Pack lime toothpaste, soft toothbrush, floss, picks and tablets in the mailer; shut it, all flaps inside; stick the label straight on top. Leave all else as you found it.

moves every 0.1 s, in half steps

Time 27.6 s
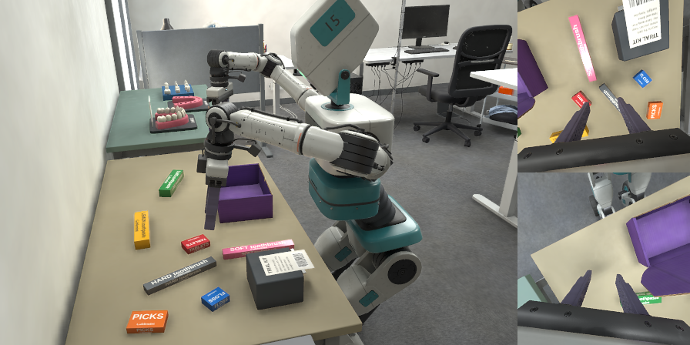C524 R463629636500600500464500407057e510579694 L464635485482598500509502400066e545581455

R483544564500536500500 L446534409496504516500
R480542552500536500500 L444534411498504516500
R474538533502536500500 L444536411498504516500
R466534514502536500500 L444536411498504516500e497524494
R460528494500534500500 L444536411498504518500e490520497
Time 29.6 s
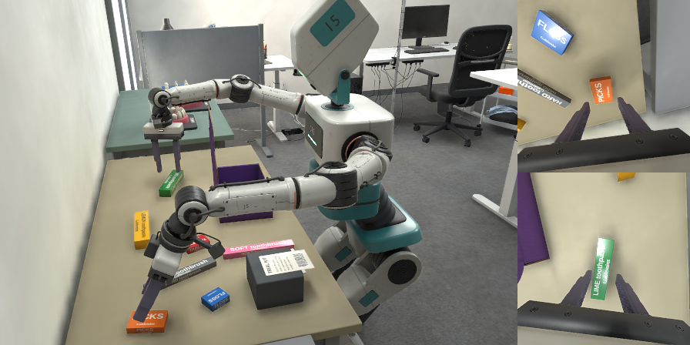C524 R415654608501600500401501512057e481590643 L432656433453588500501500400066e536598454

R498498502500500502500
R500498502
hold
hold
hold
hold
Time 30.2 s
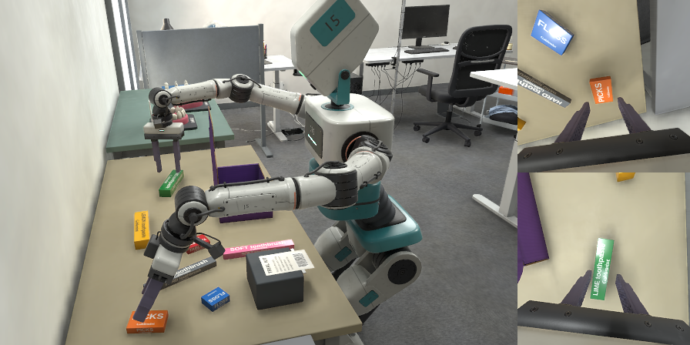C524 R415654608500600500401500512057e481589644 L432656433453588500501500400066e536598454

R502510496500500500497
R505524492
R507544493
R507556495
R504550496500498500497
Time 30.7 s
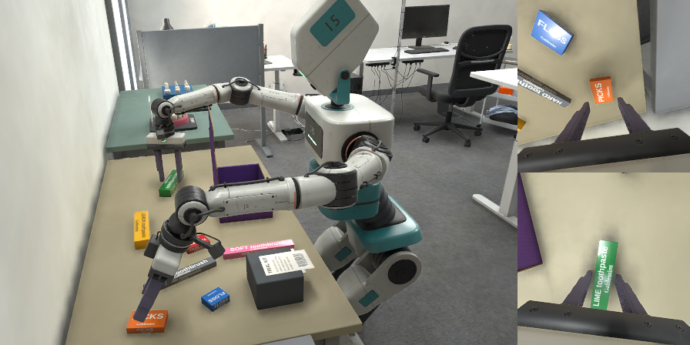C524 R416664606500600501401500512051e480592646 L432656433453588500501500400066e536598454

R500532498e500506502
R500516500
hold
hold
R500500500500500500497
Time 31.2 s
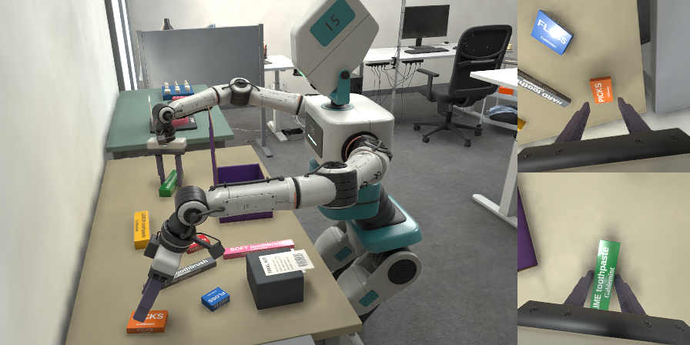C524 R416667606500600500401500511048e480593646 L432656433453588500501500400066e536598454

hold
R500500500500500500497
hold
R500500500500500500497
hold
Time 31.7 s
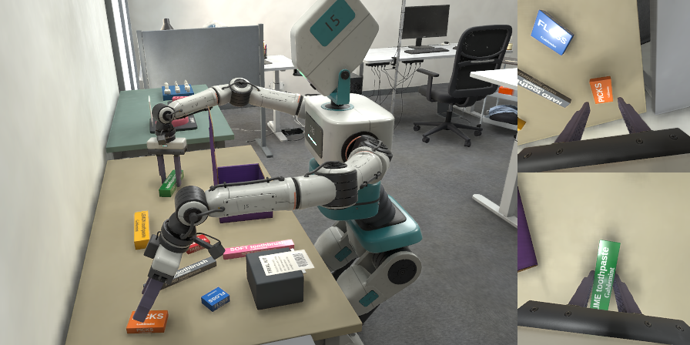C524 R417667606500600500401500511041e480593646 L432656433453588500501500400066e536598454

R500500500500500500497
hold
R500500500500500500497
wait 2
R500484500
R502466502
R509442513
R519430528500498500500
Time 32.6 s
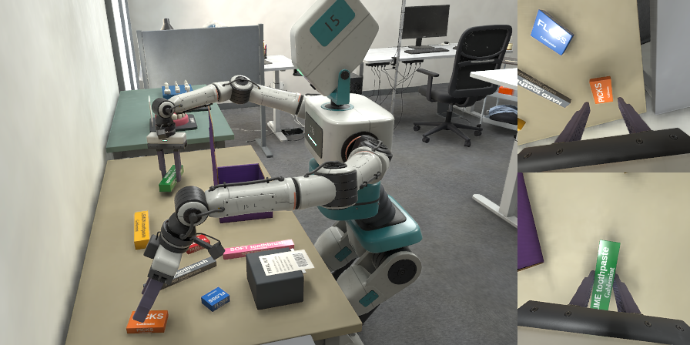C524 R417661607500600501401500511041e481590647 L432656433453588500501500400066e536598454

R536450554500496500500
R552478576500496500500
R557492587498496498500
R559492585498494498500
R565490580500494498500e552486590
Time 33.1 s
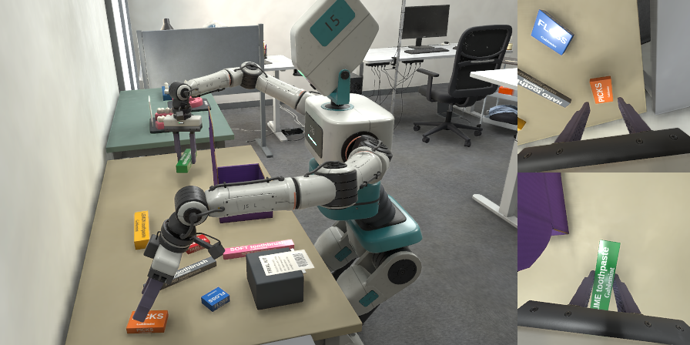C524 R429653625500600500400500507041e491583673 L432656433453588500500500400066e536598454

R572486573500494498500e557488583
R580478557500494498500e560494577
R588474540502494498500e559496567
R595468515502492498500e552496552
R596466489500494498500e542492535
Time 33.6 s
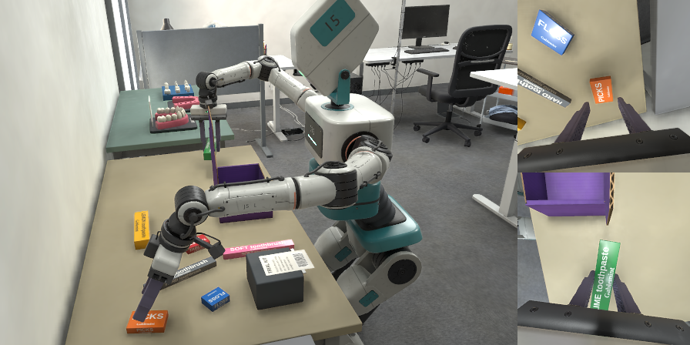C524 R454647640499600500400499500041e507581693 L432656433453588500500500400066e536598454

R587470461500494498500e525484513
R577476440500494498500e507476491
R561484420500494498500e488468466
R547490409500492498500e474464449
R537496402500494498500e467464436
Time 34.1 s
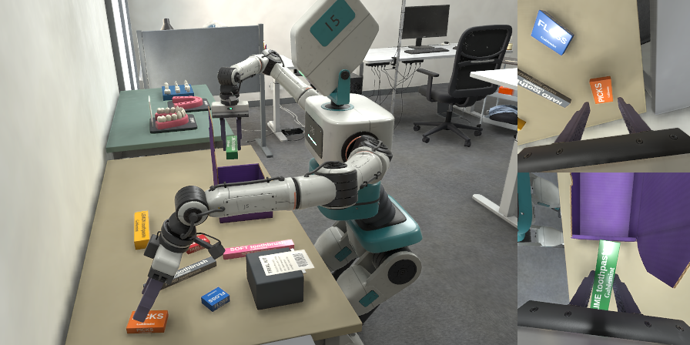C524 R473642622499600500400499494041e508574689 L432656433453588500501500400066e536598454

R533498399500494498500e466466430
R532498399498494498500e468468424
R530498399498494500500e471470420
R530498399498494500500e473474416
R532498399498494500500e478478413
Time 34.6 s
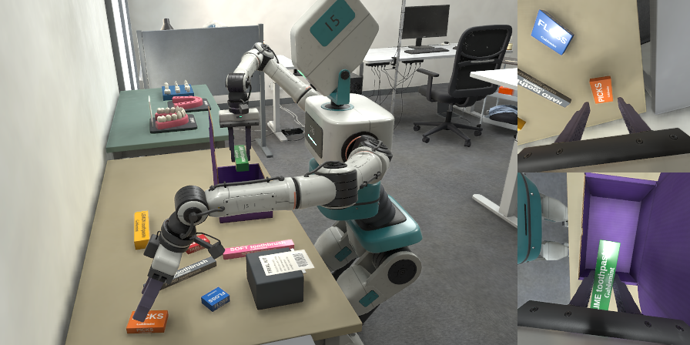C524 R480641598500600501401500489041e500565667 L432656433453588500501500400066e536598454

R529498403498494500500e484484414
R528498411e487488418
R522498432498496500500e493492439
R513500457
R504500480
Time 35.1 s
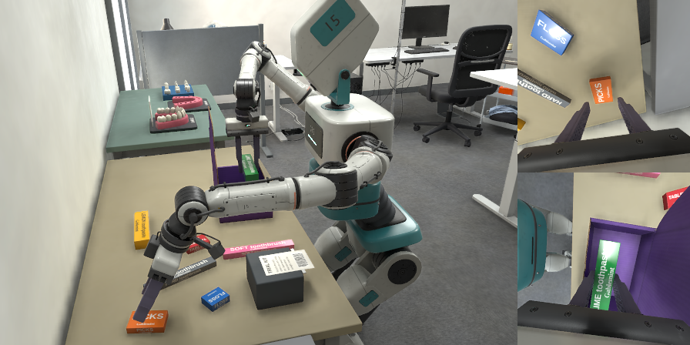C524 R488641574500600500401500484041e496562648 L432656433453588500501500400066e536598454

hold
R500498500
hold
hold
R500510500 L504508500500500502497
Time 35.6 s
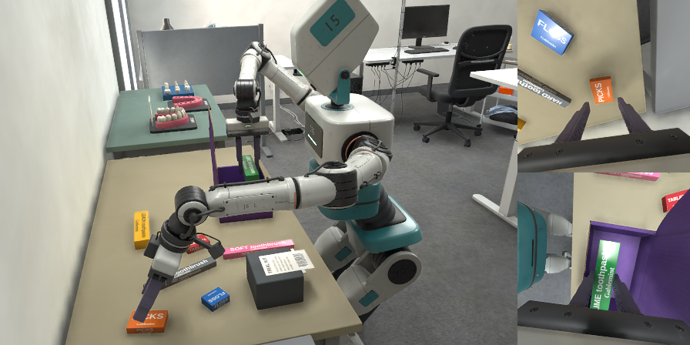C524 R488641573500600500401500484041e496562647 L432656433453588500501500400066e536598454

R500528500 L506520501
R500552500 L508534499
R500572500 L508544497
R500580500 L506538499
R500578500e484522482 L502524500500500500497
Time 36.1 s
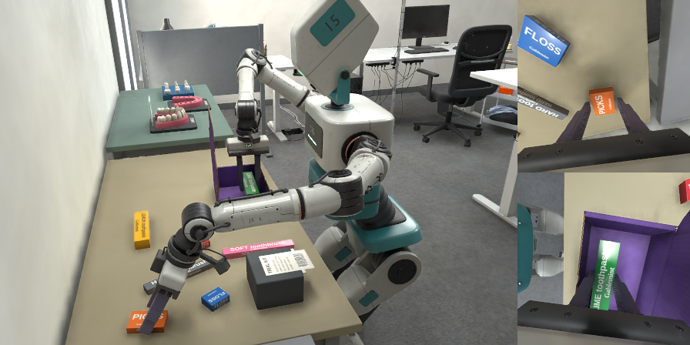C524 R488659573500600500401500484041e492567645 L434665433453588500501500400060e539601451

R500558500 L502512500
R500536500500500500510 L500504500500500500497
R500516500
L500498500500500500497
hold
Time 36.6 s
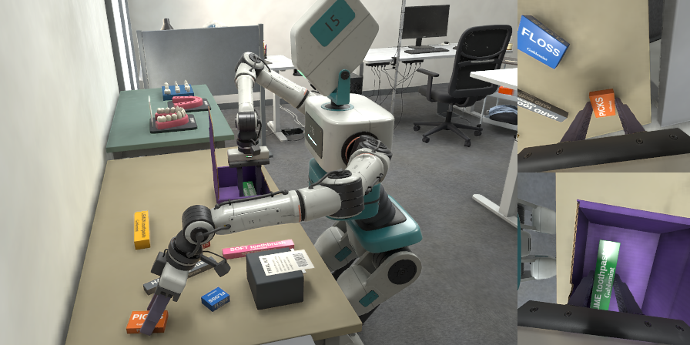C524 R488666573500600500401500484051e490570643 L434666433453588500501500400054e539602451

L500500500500500500497
hold
L500500500500500500497
hold
L500500500500500500497
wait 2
R500486500 L500484500500500500497
R500466500 L502464502e502480502
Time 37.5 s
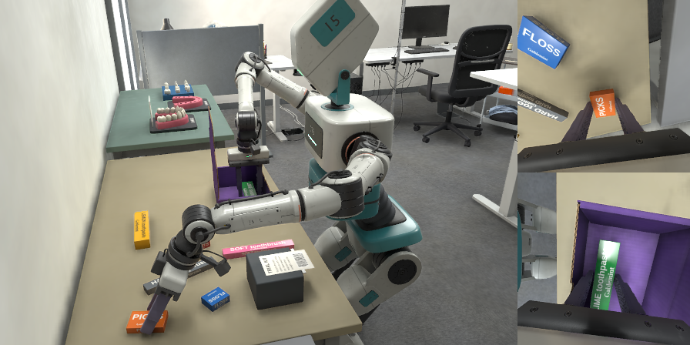C524 R488665573500600500401500484051e490570643 L434665433453588500501500400051e539602451

R500438502 L510442515
R500416504500500500497 L520432534500498500500
R500410520 L538450559
R497420542 L550474578500498498500
R494444568e527484567 L555486587500496498500
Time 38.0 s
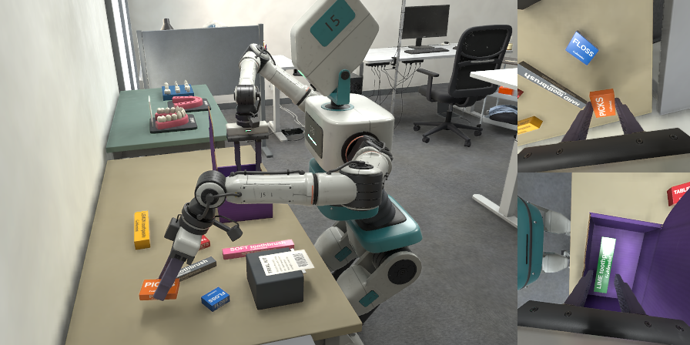C524 R487644578500600499401500484047e496564652 L442652445453588499502500400051e548596449

R492466590502500500497e529494584 L556488591500496500500
R493476600e528508592 L556488591
R491480600502500498497e532516592 L556488591500498498500
R491482600e534522588 L556488591502496498500
R491480602502500500500e539528587 L556488591
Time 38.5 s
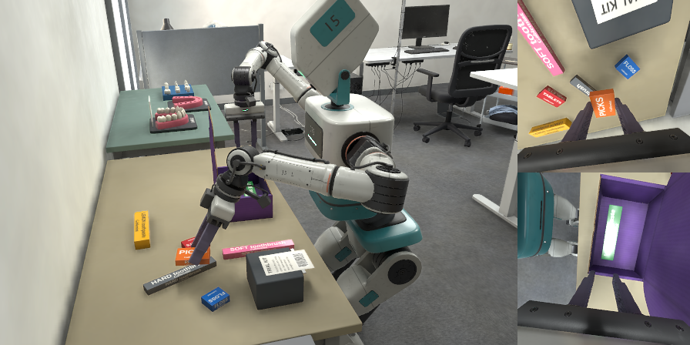C524 R485637602500600499401500484041e505566677 L456648468453588497505499400051e559597446

R491478602e541530581 L556488591502498498500
R491480600e542534573 L556488591500498498500
R489480597e543536565 L554488591500498498500
R490482591502500500497e540536555 L554488591502496498500
R492486568 L556488591
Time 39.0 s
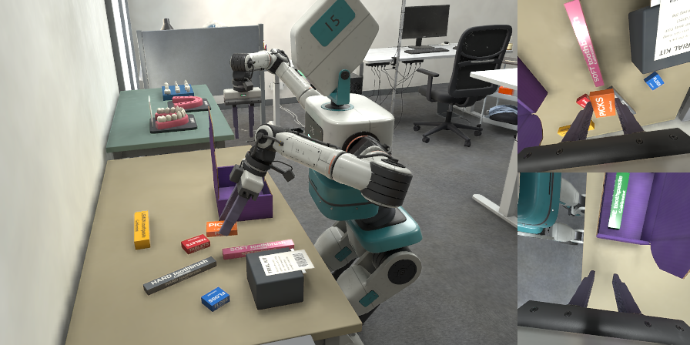C524 R483631631500600499401500484041e517577698 L473644495453588495509500400051e559593447

R495492542 L554488591500498498500e474452519
R498496520502500500497 L546490594500498498500e460438530
L535490601502498498500e445432544
L516492604502496498500e429426562
L498494606e419426579
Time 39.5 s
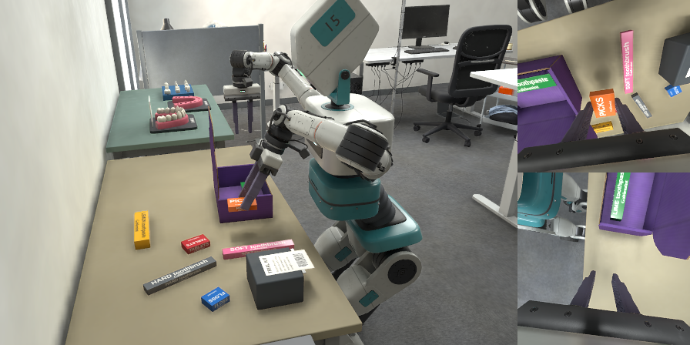C524 R482630637500600500401500484038e520579701 L484641522453588494512499401051e546575458

L480496606502498500500e417436589
R500500500 L468498603502498500500e421452594
L463498598502498500500e429466595
L464498591502498500500e440478588
L472498569e458488566
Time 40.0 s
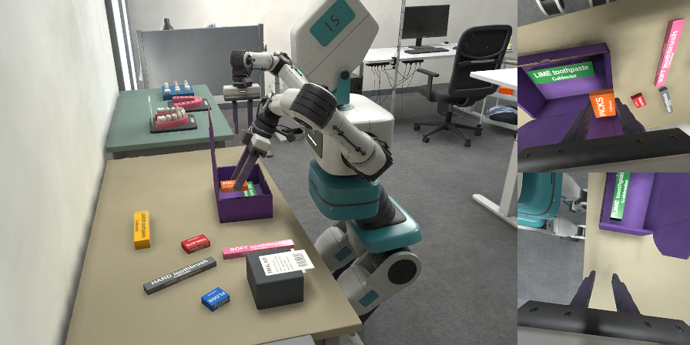C524 R482630637500600500401500484038e520579700 L476640549454588492516499401051e525562484

L481498544502500500500e477494540
L490498521
hold
hold
hold
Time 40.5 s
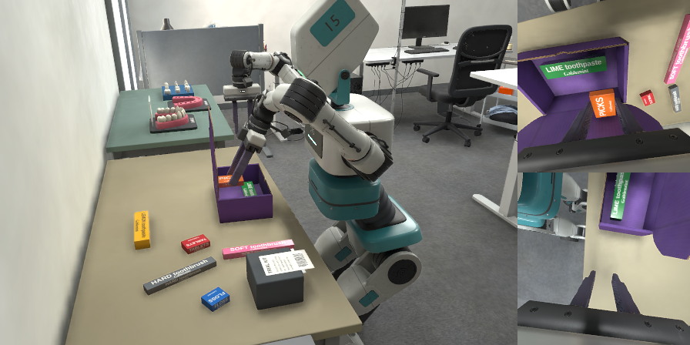C524 R482630637500600500401500484038e520579700 L474640555454588493516500401051e522562490

hold
L500512498
L500530498
L500554500
L500574500
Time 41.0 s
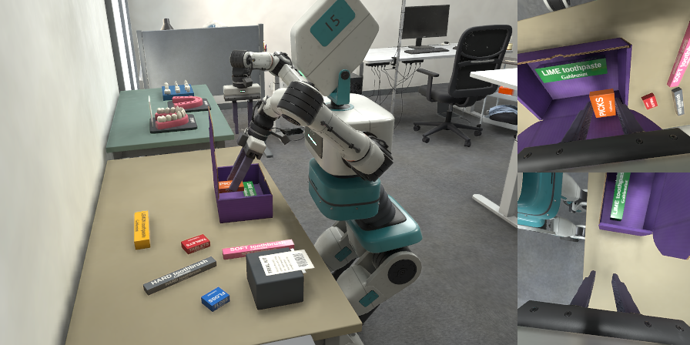C524 R482630637500600500401500484038e520579701 L474647555453588493516500401051e519564490

L500580500
L500578500e470526517
L500558500e478518514
L500536500500502500510e487514509
L502518500
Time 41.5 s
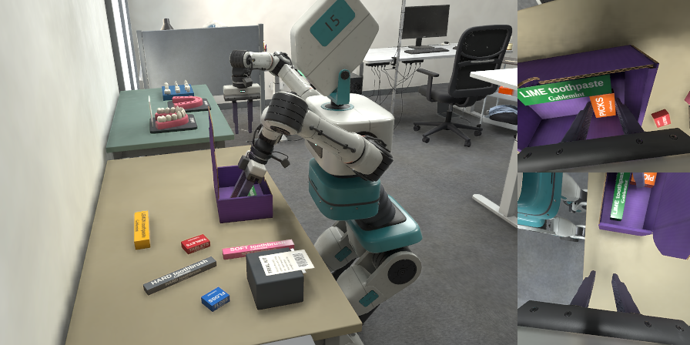C524 R482630637500600500401500484038e520579701 L474665555453588493515500401051e512570494

hold
hold
hold
hold
L500482500
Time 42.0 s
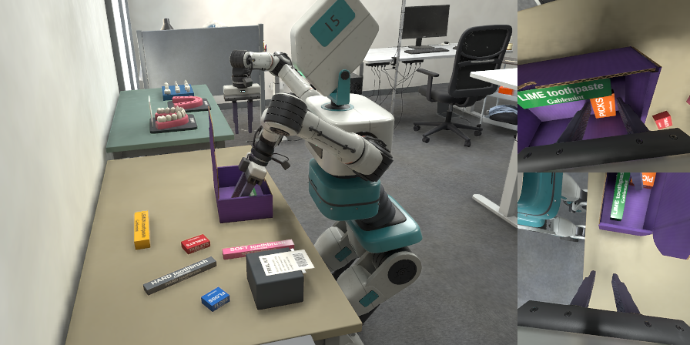C524 R482630637500600500401500484038e520579700 L474665555453588493515500401061e512571494

L500462500
L498434500
L498414498
L502420484498510500500
L506438468496524498500e546490445
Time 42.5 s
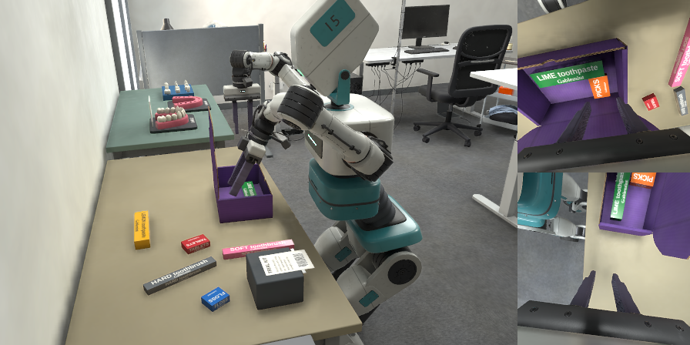C524 R482630637500600500401500484038e520579700 L474646553453588495509499400061e520565488

L507464456494532497500
L507486453492534497500
L508498451492534497500
L508500451494536497500
L508500451492536497500
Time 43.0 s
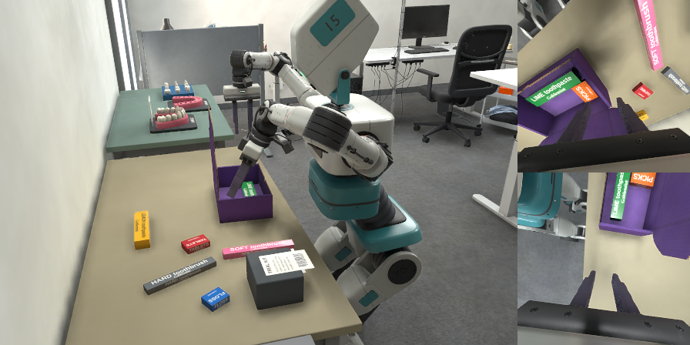C524 R482630637500600500401500484038e520579701 L476642539455589506475494403061e532572468

L508500451492536497500
L510500451492536497500
L510500449492536499500
L508500449492536499500e551534461
L508500449492534497500
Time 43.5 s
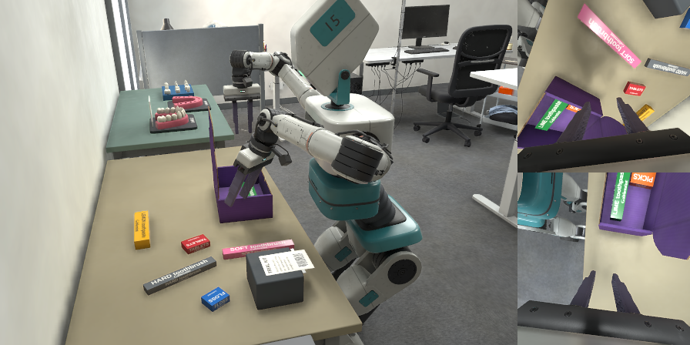C524 R482630637500600500401500484038e520579701 L479642525460591515444489418061e546583454

L510498451492534497500
L510500451492536497500
L510500449492536497500
L510500449492536497500
L510500449492536497500
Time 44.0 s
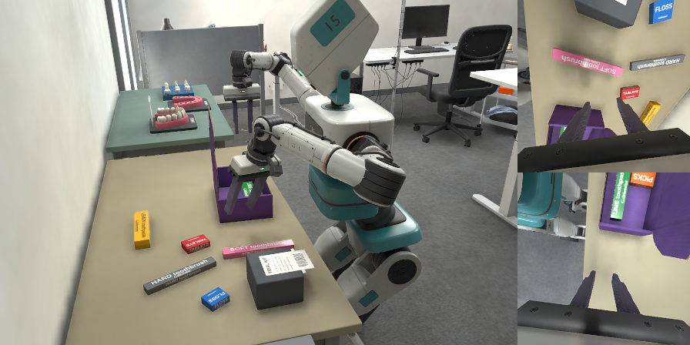C524 R482630637500600500401500484038e520579701 L481642511469593521419486443061e556593447

L510500449492536497500
L508500451492536497500
L505500452492536497500
L502502460492536497500
L500504466492536499500
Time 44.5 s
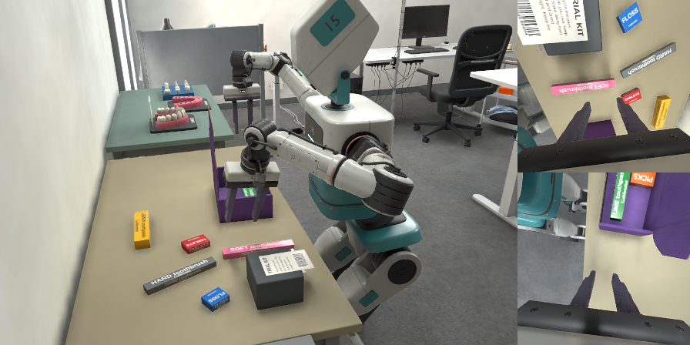C524 R482630637500600500401500484038e520579701 L483643498479595524404485475061e560597446

L493504471492536499500e492492503
L489506477492536497500
L486508484492536497500
L483510490494536497500
L476512497494536497500
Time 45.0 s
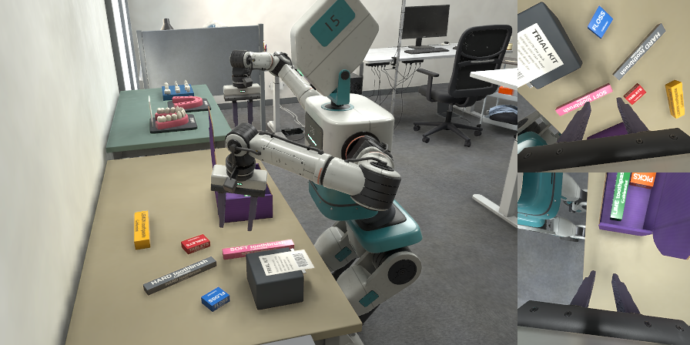C524 R482630637500600500401500484038e520579700 L479645493490596524401487511061e554595447

L472512503492536499500
L467514510492534499500
L464514514494534497500
L460516518494536497500e442482530
L457516521494536499500
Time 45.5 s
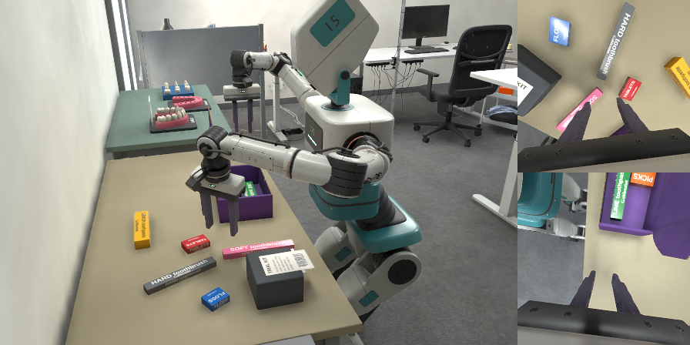C524 R482630637500600500401500484038e520579700 L470648496500598520409491541061e539591454

L457516523492534499500
L457518521492534499500
L457518521494536499500
L459516522494536499500
L457516521494536499500
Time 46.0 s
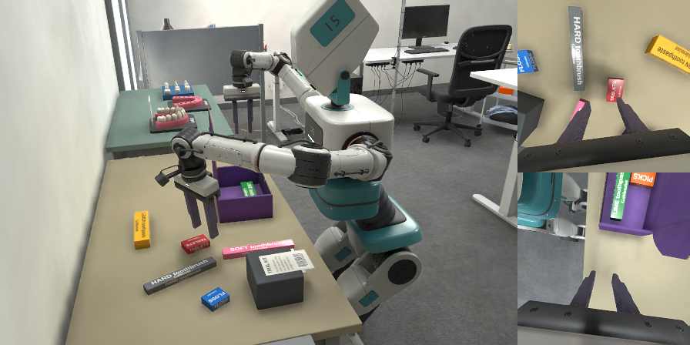C524 R482630637500600500401500484038e520579700 L457653503508599512431496573061e523591465

L457516521494534499500
L464514518494530499500e457498545
L472510515496524500500
L485506506498512500500
hold
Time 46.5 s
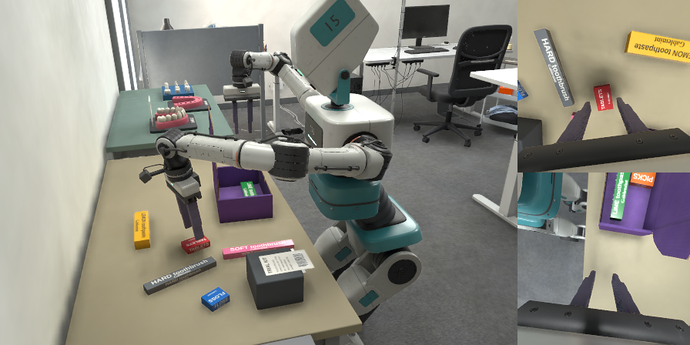C524 R482630637500600500401500484038e520579701 L450656507511599507448500586061e512591475

L498500500
hold
L500500500
hold
L500500500500500500497
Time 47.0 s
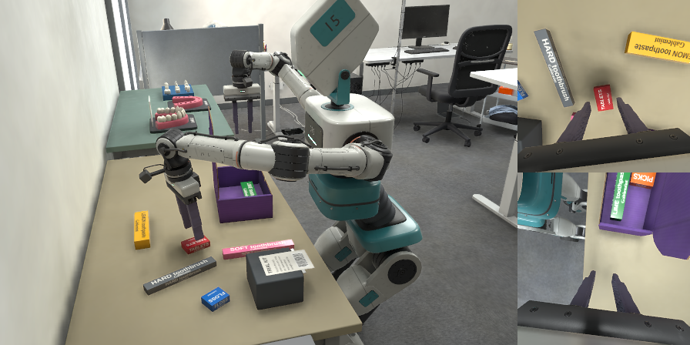C524 R482630637500600500401500484038e520579700 L450656507511599507448500586061e513591475

L500508500
L500522500
L500538500
L502548500500498500500
L502540500
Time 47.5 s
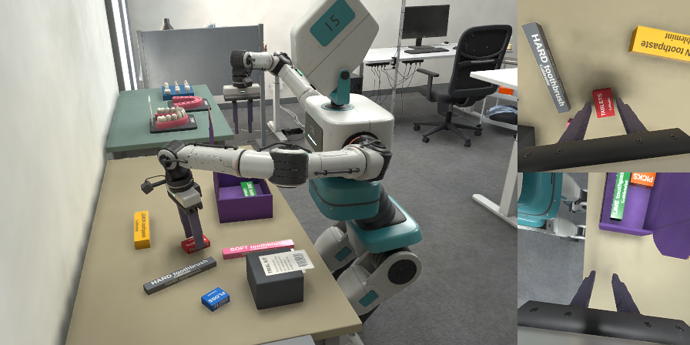C524 R482630637500600500401500484038e520579701 L450665507511599507448500585058e512595474

L500526502500500500497
L500512502
hold
hold
L500500500500498502497
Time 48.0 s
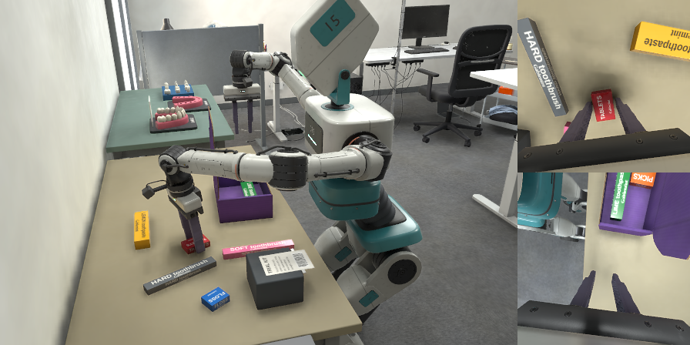C524 R482630637500600500401500484038e520579701 L450668507511599507448500585052e512597474

hold
L500500500500500500497
hold
L500500500500500500497
hold
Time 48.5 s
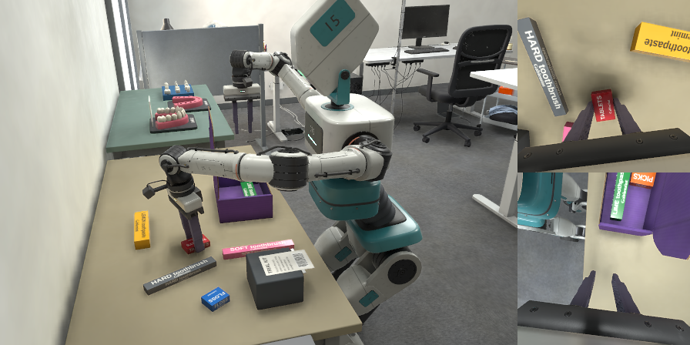C524 R482630637500600500401500484038e520579701 L450668507510599507447500585046e512597474

L500500500500500500497
L500500500
L500500500500500500497
hold
L500500500500500500497
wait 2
L500484500500500500497e500486504
L498464500
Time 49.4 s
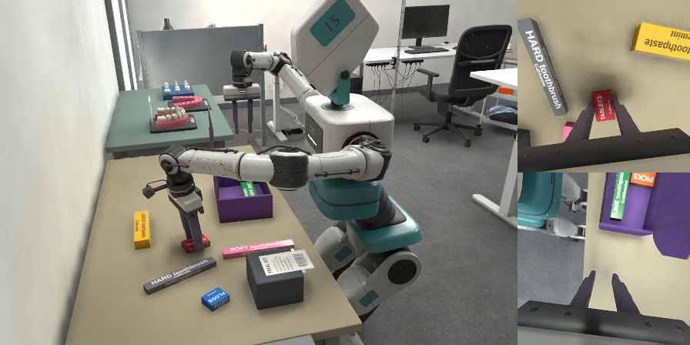C524 R482630637500600500401500484038e520579700 L450666507510599507447500585043e512596474

L491438495500494500500
L479422488500486500500
L464430482500476500500
L456448477500468498500
L462462478500464500500
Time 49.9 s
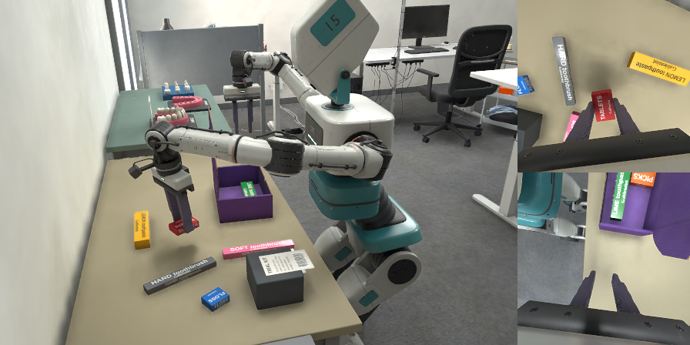C524 R482630637500600500401500484038e520579701 L443649503510599509433500574043e509590481

L478468483498464502500
L499474492498464500500e508482501
L516482500500464500500e523480478
L534490504500464500500e535482460
L545492509500464500500
